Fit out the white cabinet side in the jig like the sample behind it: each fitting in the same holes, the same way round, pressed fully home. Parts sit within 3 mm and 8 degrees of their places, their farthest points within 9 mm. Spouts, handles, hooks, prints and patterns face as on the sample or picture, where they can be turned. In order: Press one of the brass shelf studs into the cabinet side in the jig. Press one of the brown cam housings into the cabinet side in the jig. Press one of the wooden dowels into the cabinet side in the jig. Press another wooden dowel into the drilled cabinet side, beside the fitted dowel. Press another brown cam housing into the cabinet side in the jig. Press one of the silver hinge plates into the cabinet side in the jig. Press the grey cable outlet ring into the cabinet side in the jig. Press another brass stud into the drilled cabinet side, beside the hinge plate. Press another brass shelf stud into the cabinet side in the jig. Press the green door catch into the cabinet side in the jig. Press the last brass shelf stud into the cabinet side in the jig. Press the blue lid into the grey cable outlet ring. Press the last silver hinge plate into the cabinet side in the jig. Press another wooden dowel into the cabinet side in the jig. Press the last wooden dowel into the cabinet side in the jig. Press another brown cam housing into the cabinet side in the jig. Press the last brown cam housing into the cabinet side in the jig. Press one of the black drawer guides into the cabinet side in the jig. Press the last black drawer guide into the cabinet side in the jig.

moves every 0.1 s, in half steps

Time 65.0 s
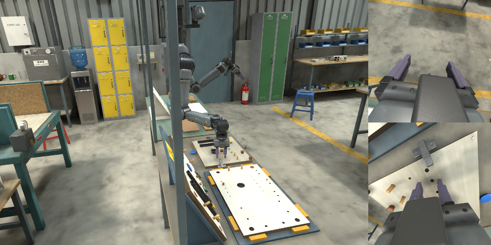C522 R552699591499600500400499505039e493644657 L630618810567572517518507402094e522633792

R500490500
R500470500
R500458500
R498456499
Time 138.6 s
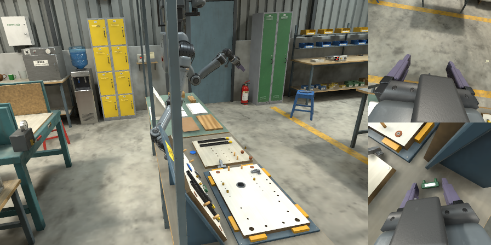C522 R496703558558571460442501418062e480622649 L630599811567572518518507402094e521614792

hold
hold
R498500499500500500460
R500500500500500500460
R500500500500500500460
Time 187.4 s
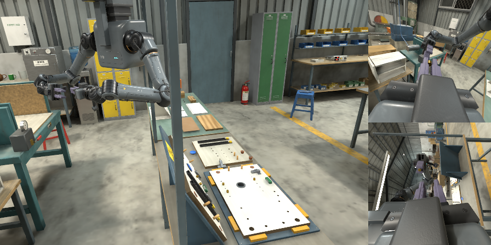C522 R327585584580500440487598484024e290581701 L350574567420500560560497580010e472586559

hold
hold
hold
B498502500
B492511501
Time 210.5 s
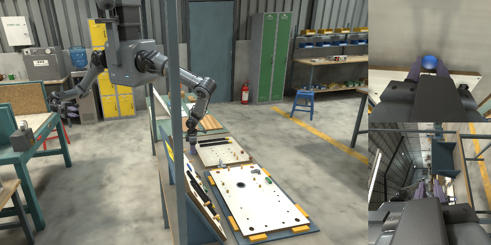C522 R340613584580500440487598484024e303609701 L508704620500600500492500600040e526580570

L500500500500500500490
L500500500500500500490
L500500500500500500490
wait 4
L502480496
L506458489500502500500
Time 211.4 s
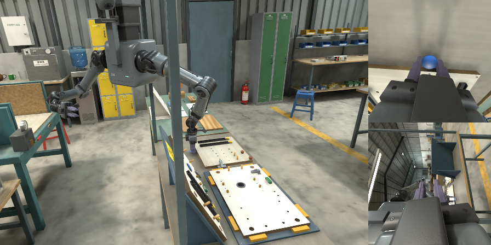C522 R340613585580501440487598484024e303609701 L507702619500600500492500600040e526579569

L521442467500512500500
L533434447501524501500
L540432432501528501500
L541436426500528500500
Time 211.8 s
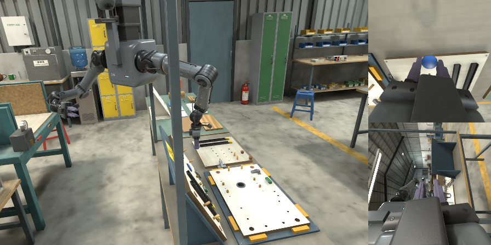C522 R340613584580500440488598484024e303609701 L515687607500600500509500600040e526562560

L542438425500530500500
L542438425500530500500
L544438424500530500500
L544440424500530500500
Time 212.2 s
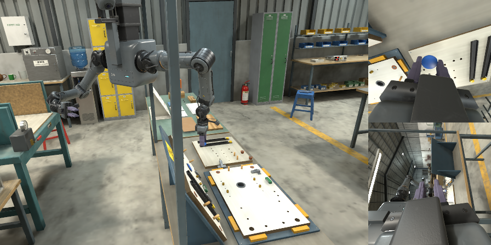C522 R340613584580500440488598484024e303609701 L524673590500600500532500595040e521541551

L543440426500530500500
L543438426499530501500
L545438425500528500500
L544440424500528500500
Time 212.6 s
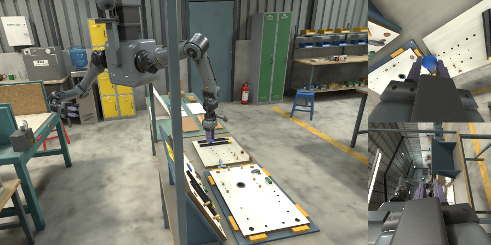C522 R340613584580500440488598484024e303609701 L534659573500600500553500585040e513524547

L544438424500530500500
L544438424500530500500
L542438425500530500500
L542440425500530500500
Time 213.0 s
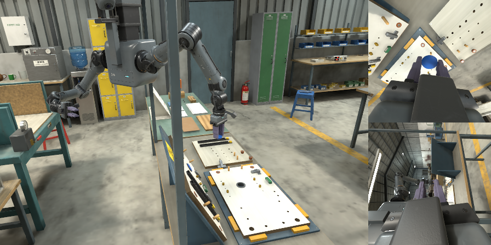C522 R340613584580500440488598484024e303609701 L544645557500600500571500570040e505513545

L542440425499528501500
L544438424499528501500
L545438425500530500500
L543438426500530500500
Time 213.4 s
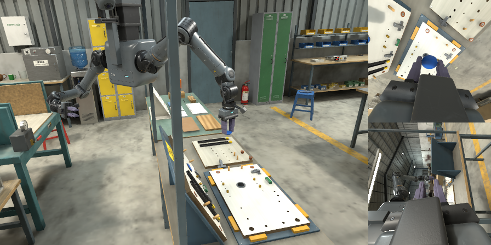C522 R340613584580500440487598484024e303609701 L553632540500600500585500553040e500507545

L542438425500530500500
L544440424500530500500
L542440425500528500500
L542442431500528500500
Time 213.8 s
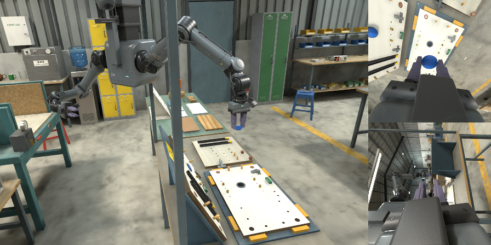C522 R340613584580500440487598484024e303609701 L563618523500600501595500532040e500506545

L533454444500522500500
L522470463499514499500
L510486482497508500500
L503496494
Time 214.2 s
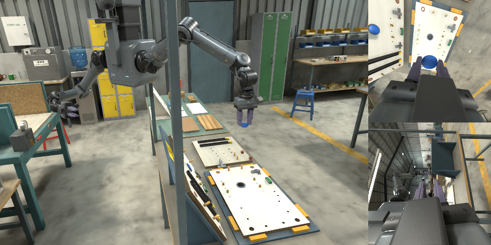C522 R340613584580500440487598484024e303609701 L567612517500600500597500523040e502506547

hold
hold
L500502500
R500506500e500510500 L500506500e497512497
R500516500e500520500 L500514500e497520497
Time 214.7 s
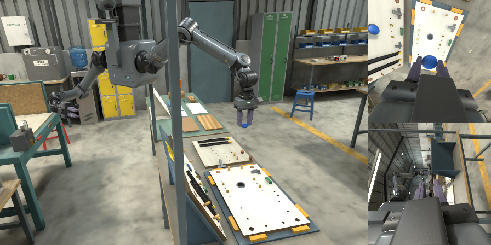C522 R340615584580500440487598484024e303610701 L567613516500600500597500523040e502507546

R500522500e500526500 L500522500e500524500
R501528501e500530500 L500528500e501528501
R501536501e500536500 L500536500e500536500
R500544500e500540500 L500544500e501542499
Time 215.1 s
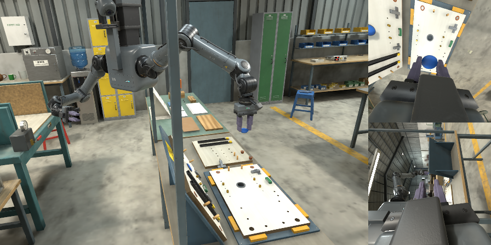C522 R340622585580500440487598484024e303617701 L567621517500600500597500523040e502514546

R500550500e501542499 L500550500e501546499
R500548500e501542499 L500550500e501546499
R500544500e500540500 L500546500e501542499
R499538499e500538500 L500538500e500538500
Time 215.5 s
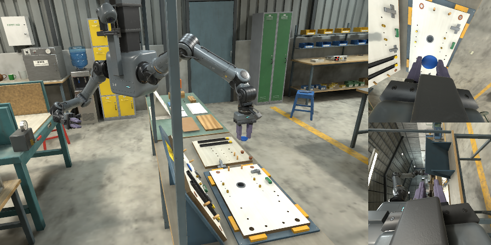C522 R340632585580500440488598484024e303626701 L567631516500600500597500523040e502524546

R499536499e500538500 L500536500e500538500
R500538500e500538500 L500538500e500538500
R500538500e500538500 L500538500e500538500
R500538500e500538500 L500536500e499538501
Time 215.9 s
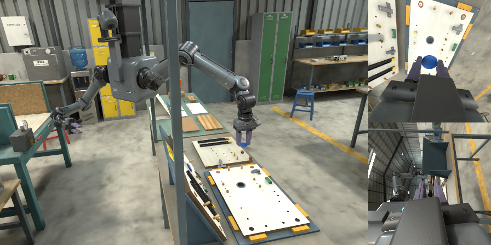C522 R340641584580500440488598484024e303635701 L567640516500600500597500523040e502533546

R500538500e500540500 L500538500e500538500
R500538500e500540500 L500540500e500540500
R500538500e500540500 L500538500e500540500
R500540500e500540500 L500540500e500540500
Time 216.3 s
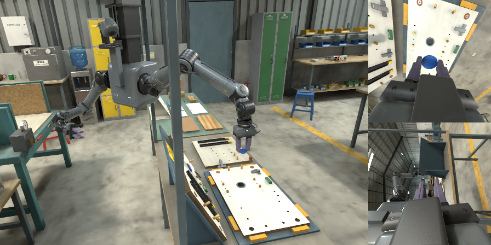C522 R340648584580500440488598484024e303643701 L567647516500600500597500523040e502541546

R500542500e500540500 L500540500e500540500
R500540500e500540500 L500540500e500540500
R500538500e500540500 L500538500e499538501
R500540500e500540500 L500540500e500540500
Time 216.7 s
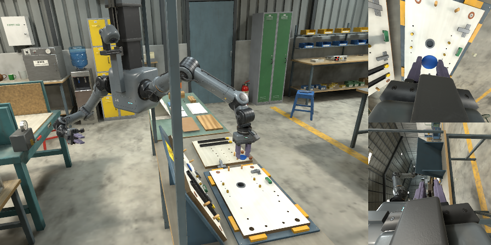C522 R340657584580500440487598484024e303652701 L567656516500600500597500523040e502550546

R500540500e500540500 L500540500e500540500
R500538500e500540500 L500538500e500538500
R500540500e500538500 L500538500e500538500
R500538500e500538500 L500538500e500538500
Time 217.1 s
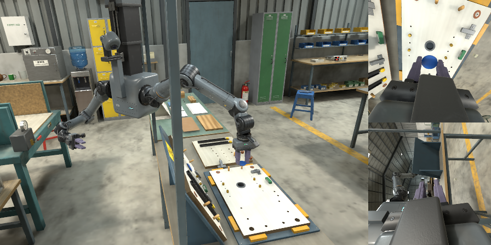C522 R340667584580500440488598484024e303661701 L567666516500600500597500523040e502559546

R500538500e500538500 L500540500e500540500
R500538500e499538501 L500538500e500538500
R500538500e500538500 L500538500e500538500
R500538500e500538500 L500538500e500538500
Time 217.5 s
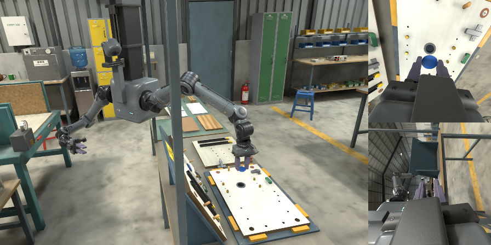C522 R340675584580500440487598484024e303670701 L567675516500600500597500523040e502567546

R500538500e500538500 L500536500e500538500
R500538500e500538500 L500538500e500538500
R500538500e500538500 L500538500e500538500
R500538500e500540500 L500538500e500538500
